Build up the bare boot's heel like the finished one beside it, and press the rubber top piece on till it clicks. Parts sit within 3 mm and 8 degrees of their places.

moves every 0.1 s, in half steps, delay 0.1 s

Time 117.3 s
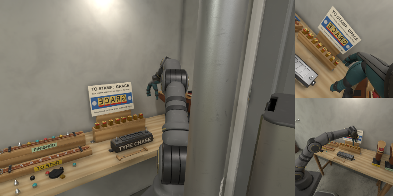C515 R507564500500600501444499583067t513499605i518579606m503579606e521527402

hold
R488504491
R474510480
R448522459
R427530442
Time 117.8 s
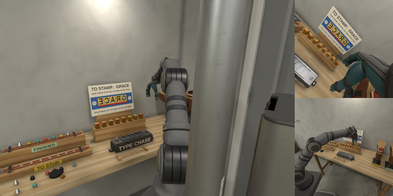C515 R505565499500600501444499583067t513499605i518579606m503579606e521525401

R408538428
R398542417
R392546414500502500500
R390546414
R392546414
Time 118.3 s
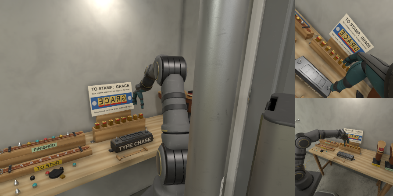C515 R484574483500600501445499583067t513499605i518579606m503579606e515515386

R392546414
R392546414
R390548414498500500500
R392546414
R392546414
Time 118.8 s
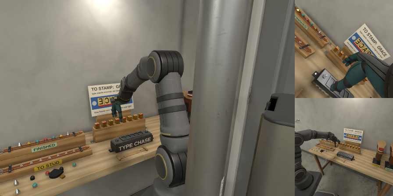C515 R456586461500600501445499584067t513499605i518579606m503579606e507511376

R392546414
R392546414
R392546416500502500500
R390546414
R390546414
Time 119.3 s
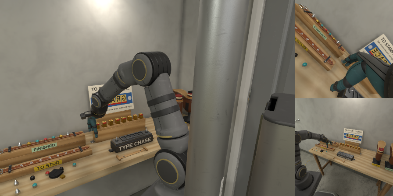C515 R433596443500600501446500584067t513499605i518579606m503579606e498513373

R392546414
R395548419500502502500
R403552423
R420554437
R441556454
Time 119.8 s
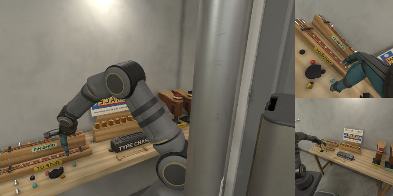C515 R408608424500600500447500585067t513499605i518579606m503579606e481520367

R467548474
R484536488
R497520497
hold
hold
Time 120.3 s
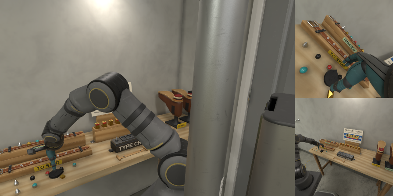C515 R399618417500600501447499585067t513499605i518579606m503579606e473527364

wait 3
R502498502
hold
hold
R502500502
hold
hold
R502520498
R503542497
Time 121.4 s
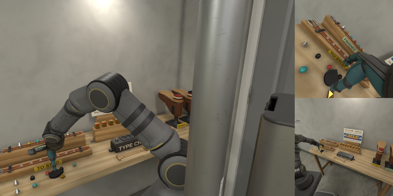C515 R400618417500600500447499585067t513499605i518579606m503579606e473527364

R503552497
R502546500t500501500i500499500m500498500
R502534502t500503500i500496500m500495500
R502522502
R500510500t500503500i500497500
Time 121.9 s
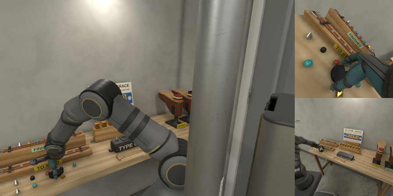C515 R400629417500600500447500585061t513501605i518576606m503575606e468532363

Rt500503500
R500500500t500503500i500498500m500498500
Rt500510500i500493500m500496499
Rt501518499i500488499m500493499
Rt501520498i500487499m500491499
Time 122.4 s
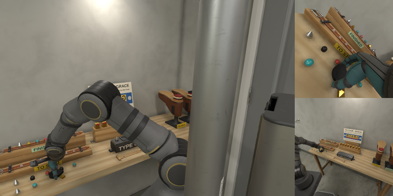C515 R400629417500600501447499585052t513507605i518571606m503572605e467533362

R502502502t501519497i499487498m501490499
Rt501519496i499487498m501489498
R500504502t501520496i499486498m501489498
Ri499487498
Rm501491499
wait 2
R502490500
R503474503
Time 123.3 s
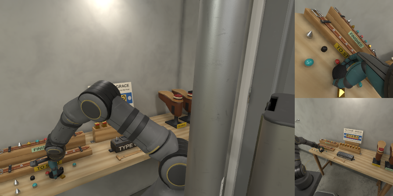C515 R400629417500600500447500585045t513510604i518566605m503568605e468532363

R509450506500498500500
R521432515500496500500
R544422531500494500500
R568420544500490500500
R589426559500488500500
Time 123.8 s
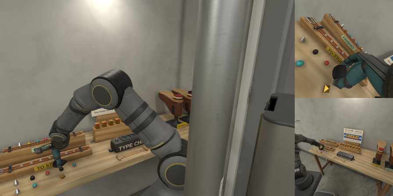C515 R405616420500600501444499583045t513510604i518566605m503568605e475525365

R604432567500486500500
R609434572500486500500
R612434575500484498500
R612436575498484498500
R612436575498484498500
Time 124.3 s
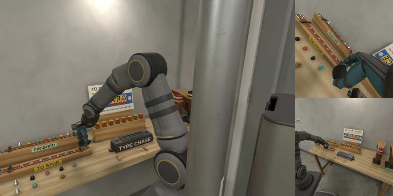C515 R430600435499600501435499576045t513510604i518566605m503568605e497513372

R612436575500484500500
R612436575500484500500
R614436577500484500500
R612436577500484500500
R612436575500484500500
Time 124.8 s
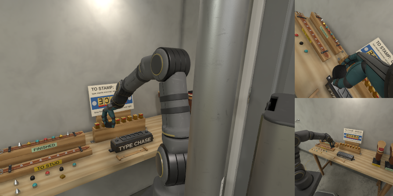C515 R459583454499600500425499566045t513510604i518566605m503568605e514510373

R612436575500484498500
R612436575500486498500
R611438572500486500500
R603442568500486500500
R593448560500488500500
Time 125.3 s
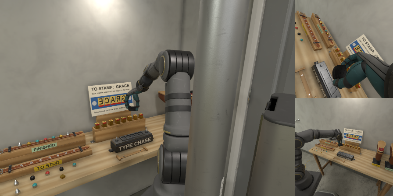C515 R482570469499600500418499558045t513510604i518566605m503568605e518511379

R569460546500490498500
R546474531
R521488515500496500500
R507496506
R500498502500500500500
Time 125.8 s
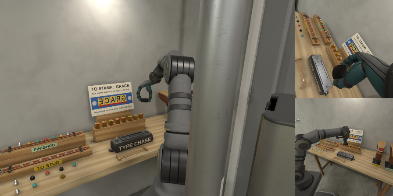C515 R496563477499600500415499552045t513510604i518566605m503568605e522515388

Rt500521497m501490498
hold
R500500500
hold
B500498500
